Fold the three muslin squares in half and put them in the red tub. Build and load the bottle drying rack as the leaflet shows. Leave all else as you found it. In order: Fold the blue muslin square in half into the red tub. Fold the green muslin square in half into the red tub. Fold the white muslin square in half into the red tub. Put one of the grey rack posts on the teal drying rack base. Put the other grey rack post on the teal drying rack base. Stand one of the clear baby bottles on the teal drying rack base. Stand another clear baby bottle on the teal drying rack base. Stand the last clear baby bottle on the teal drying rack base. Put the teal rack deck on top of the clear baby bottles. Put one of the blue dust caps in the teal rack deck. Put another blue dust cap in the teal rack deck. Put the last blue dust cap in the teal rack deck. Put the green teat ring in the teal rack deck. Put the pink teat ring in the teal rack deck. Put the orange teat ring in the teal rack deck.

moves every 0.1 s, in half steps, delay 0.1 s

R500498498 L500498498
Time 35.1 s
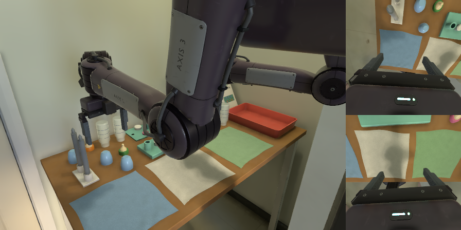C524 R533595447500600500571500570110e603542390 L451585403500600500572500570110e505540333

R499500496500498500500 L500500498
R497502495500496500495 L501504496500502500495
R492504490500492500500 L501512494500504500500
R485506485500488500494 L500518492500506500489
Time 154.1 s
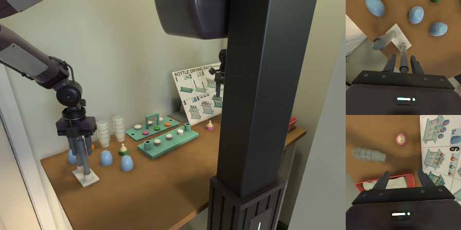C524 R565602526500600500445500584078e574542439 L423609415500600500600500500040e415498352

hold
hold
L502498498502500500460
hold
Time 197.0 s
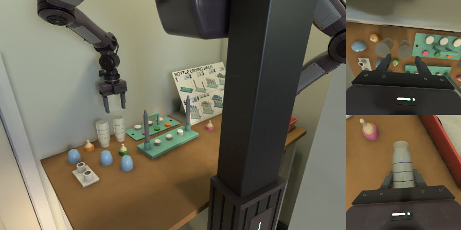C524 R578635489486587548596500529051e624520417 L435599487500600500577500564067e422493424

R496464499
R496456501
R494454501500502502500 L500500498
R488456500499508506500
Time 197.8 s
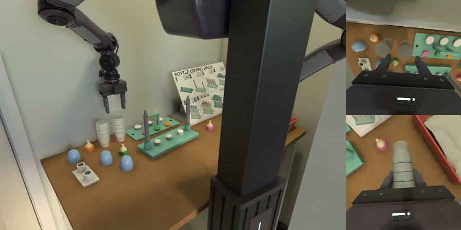C524 R573620489486588545598506518051e628514412 L435600487500600500577500564067e422493424

R471490490489526512500
R473492490489526512500
R473490492489526514500
R471490492489526514500
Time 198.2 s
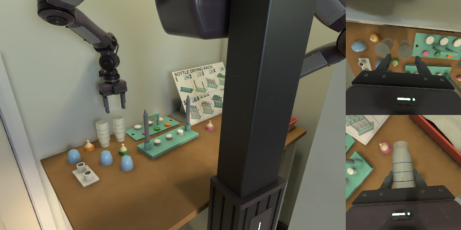C524 R567618488486590541599517497051e623517408 L435600487500600500577500564067e422493424

R471492490489526512500
R473490490489526512500
R473490490489526514500
R471490490489526514500
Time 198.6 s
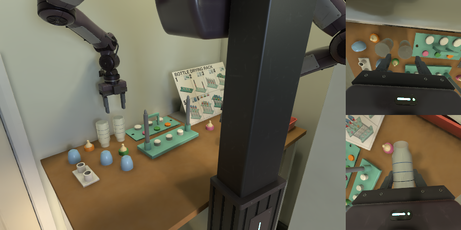C524 R561616486484592536593526475051e616520403 L435600487500600500577500564067e422493424

R471490490489526512500
R473490490489526512500e470514488
R473490490489526514500
R471490492489526514500
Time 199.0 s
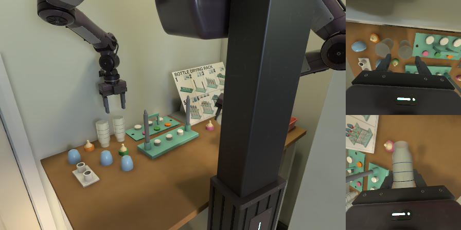C524 R555614484482593532585531457051e611522400 L435600487500600500577500564067e422493424

R471490492489526512500
R471490490489526512500
R471490490489526514500
R473490492489526514500
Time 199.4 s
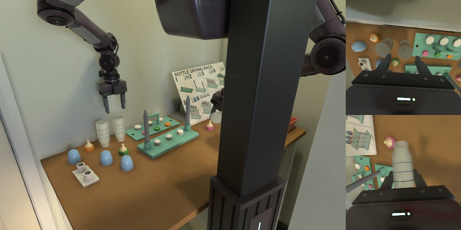C524 R548612482478594527568535436051e600525395 L435600487500600500577500564067e422493424

R471490492489526514500
R469492492491526514500
R467492491490526516500
R468492489490524516500e468500489
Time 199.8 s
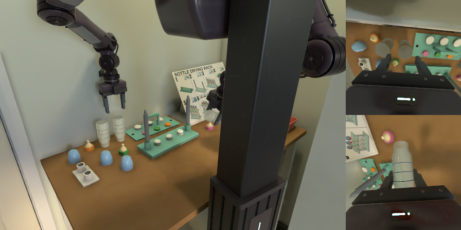C524 R541610481473593525549535421051e590525391 L435600487500600500577500564067e422493424

R468492489492524517500e486500497
R467494491494524519500e494502499
R465494491492524519500e496502501
R465494491492524519500e500500502
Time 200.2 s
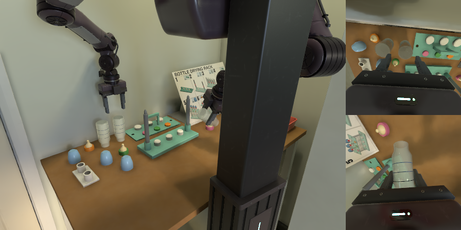C524 R533609479465590525528536411051e588525390 L435600487500600500577500564067e422493424

R467492491492524519500e502500502
R465492491494524519500e502502500
R465492491494524517500e502502500
R467492491492524517500e504500503
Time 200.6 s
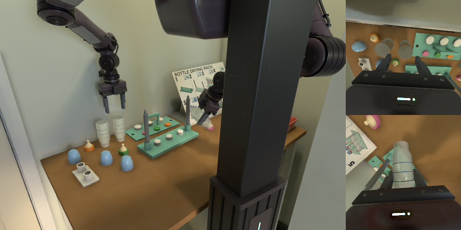C524 R525607478458586527506533406051e589525390 L435600487500600500577500564067e422493424

R467492491492524519500e504500503
R467492491494524519500e504502503
R467494491492524519500e504502503
R467492493492524519500e494500501
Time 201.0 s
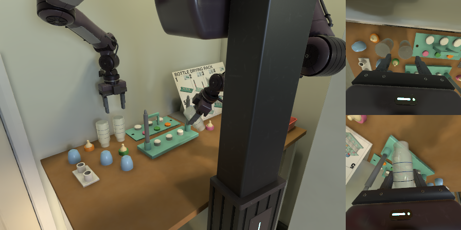C524 R517606476451582531483526405051e590525390 L435600487500600500577500564067e422493424

R467492493494524519500e487500495
R467492493494524517500e490502498
R466492495494522519500e499506506
R465492501496520522500e503510513
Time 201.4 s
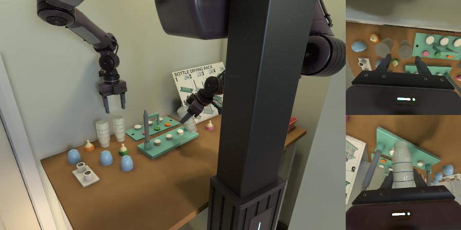C524 R509604475446576536463517409051e588525389 L435600487500600500577500564067e422493424

R462494508499518524500e499512516
R461494512501514527500e492514519
R459494518503510527500e490518520
R459496520505510527500e491520525
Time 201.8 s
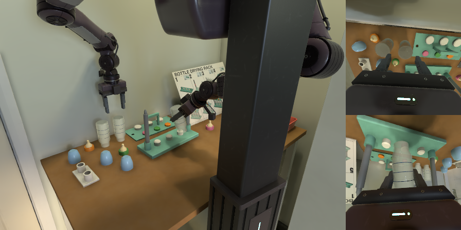C524 R500603477438565543449508414051e587527393 L435600487500600500577500564067e422493424

R463498519505508526500e492520529
R472504515506506520500e489518524
R480510510505504515500
R488516508502504511500
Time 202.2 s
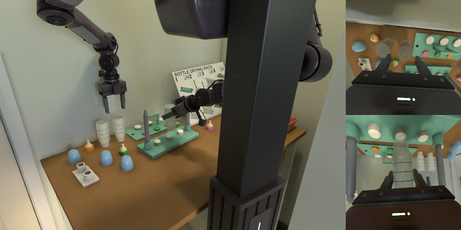C524 R492604482430552549443502418051e585531398 L435600487500600500577500564067e422493424

R495520503
R500518500
R502514500
R502510498
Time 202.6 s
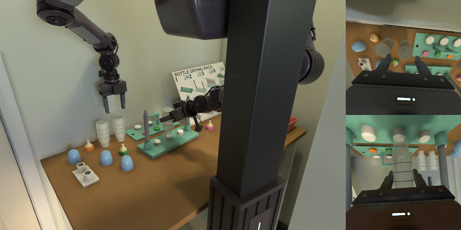C524 R491608483429549550442500418051e583533400 L435600487500600500577500564067e422493424

R503506496
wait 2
L502498498
R502500500
R504502501
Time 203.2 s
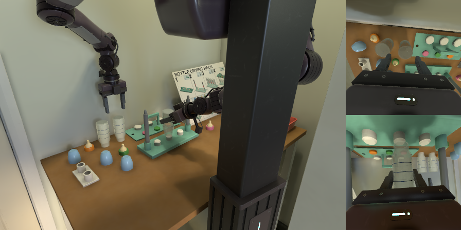C524 R491609482429549550442500418051e583533401 L435600487500600500577500564067e422493424

R506504501
R506506501
R504506499
R502508498
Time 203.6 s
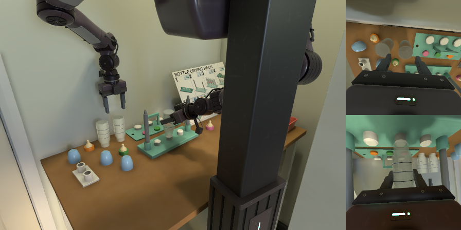C524 R492611483429550550442500418051e583533401 L435600487500600500577500564067e422493424

R502508500
R502508500
R502510498
R502510498
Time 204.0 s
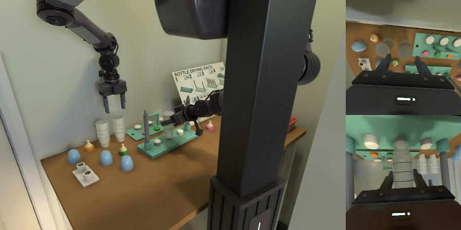C524 R492613483429550550442500418051e583534402 L435600487500600500577500564067e422493424

R500508498
R500508498
R502508498
R502510500
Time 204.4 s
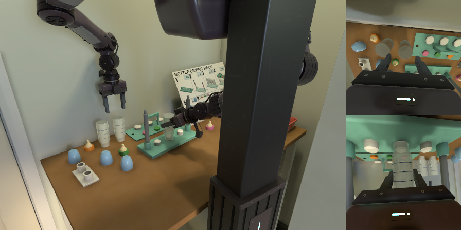C524 R491615483429549550442500418051e582535403 L435600487500600500577500564067e422493424

R502508500
R502498498500500500500
hold
hold
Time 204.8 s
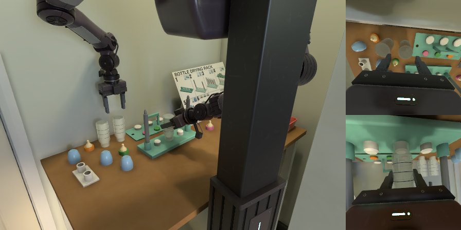C524 R491615483429549550442500418051e582535404 L435600487500600500577500564067e422493424

hold
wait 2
R502500498500500500525
hold
hold
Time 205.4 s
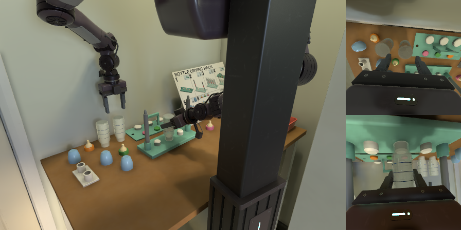C524 R491615483429549550442500418051e582535404 L435599487500600500577500564067e422493424

hold
hold
hold
hold
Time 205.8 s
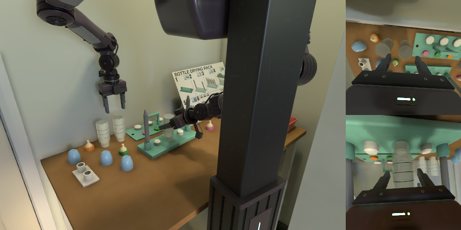C524 R491616483429549550442500418076e582535404 L435600487500600500577500564067e422493424

hold
R507494495
R514490491
R524486484
R531480480
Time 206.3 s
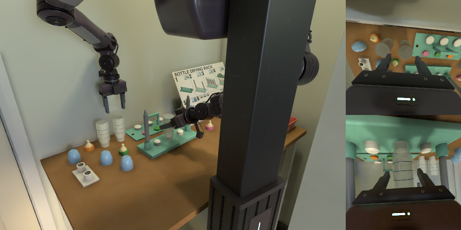C524 R493614482429549550442500418076e584533401 L435600487500600500577500564067e422493424

R538476475
R540474474
R538476475503496496500 L502500498500502500500
R535482481504492491497 L502500498500504500500
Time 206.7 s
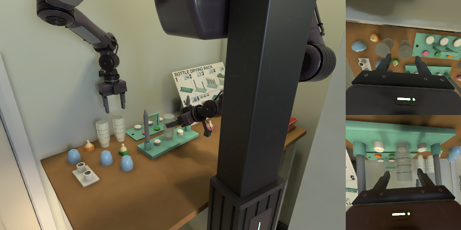C524 R501609476429550550443501418076e591528395 L435600487500600500577500564067e422493424

R531492488505488485500 L502502500500506500500
R527498495508484479500 L504502501500508500500
R525500499509480475500 L504504501500510500500
R525502499509480475497 L504504501500510500500
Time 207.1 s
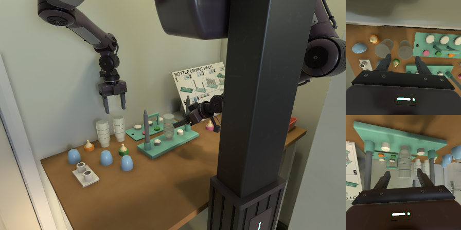C524 R508607474431557545453512413073e597526395 L436600487500600499580500559067e423493425

R527504499509480475500e529500518 L504504499500508500500
R527504499509480475500e529500520 L502504498502510500497
R527502499510480473500e525500517 L502504498502510500500
R525502499510480473496 L502504498500510500500
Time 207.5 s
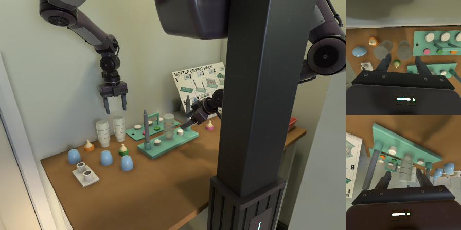C524 R513608474437567539471526408070e604525398 L436602487500600500585500553067e423494425

R527502499509480475500 L502504498500510500500
R527502499509480475500 L502502500500510502500
R527502499510480473500 L502504500500508500500
R526502501510480473497 L502504498500508500500
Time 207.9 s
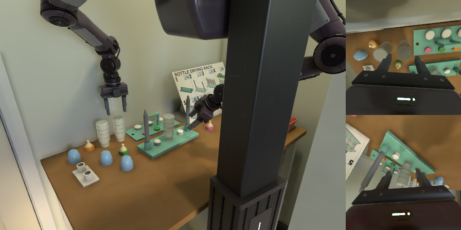C524 R519609474446576535492537407066e608524401 L436603488500600500589500546064e424494426

R526502501511480476500 L502504498500510500500
R526502501511480476500 L504504499500510500500
R527502499510480473500 L502504498500510500500
R526500501510480473496 L502504498500510500500
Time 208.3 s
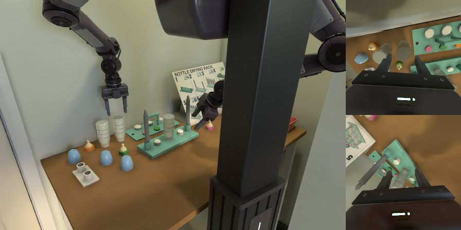C524 R525610475456583534515543411063e612524404 L437604488500600500592500540064e425494427

R526502501509478477500 L502504498500508500500
R524502503508476479500 L502504498502506500500
R522500504508474483500e523500535 L502506498502504500500
R519500506505472485500 L502506498500502500500
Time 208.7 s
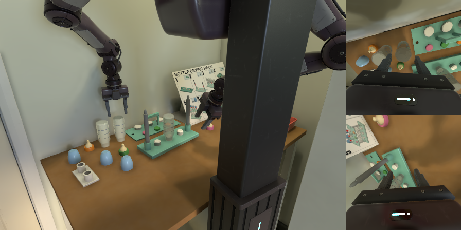C524 R530610475465588532538545419059e617524410 L437606488500600500594500534064e425495427

R517502506505468487500 L502506498
R517502506504468489497 L500506498
R519502506502468490500 L500508498
R517500508504468491500 L500508498
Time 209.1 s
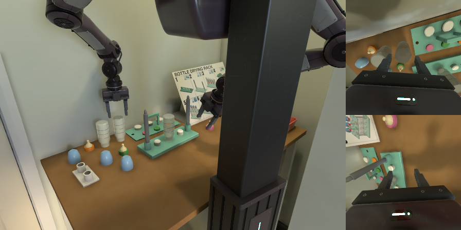C524 R534611477467590527560542432059e622523417 L437607488500600500594500534064e426496428

R517502506504468489500 L501506496
R517502506504468489500 L498506498
R517502506504468491500 L498506498
R517502506502468488500e512496539 L500506498
